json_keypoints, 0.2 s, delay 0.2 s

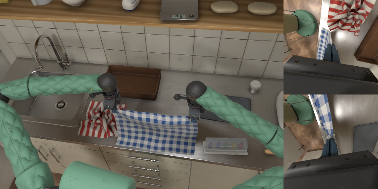R 590 -260 242, -3 0 -100, 100 1 -3, 3. L 590 136 241, -3 1 -100, 100 0 -3, 3. Base. Camera -120 -258 1351, 58 20 -79, 20 -98 -10
{"right": {"points": [593.4, -260.0, 361.7, 578.7, -260.3, 242.0, 601.6, -260.2, 241.4]}, "left": {"points": [593.5, 135.2, 361.2, 601.6, 136.3, 240.9, 578.9, 136.2, 241.5]}, "base": [0.0, 0.0, 0.000]}

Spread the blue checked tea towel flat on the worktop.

{"right": {"points": [676.0, -260.0, 288.7, 657.0, -259.9, 169.5, 682.7, -259.8, 168.2]}, "left": {"points": [675.8, 135.5, 289.8, 682.3, 136.5, 169.3, 657.0, 136.5, 170.6]}, "base": [0.0, 0.1, 0.000]}
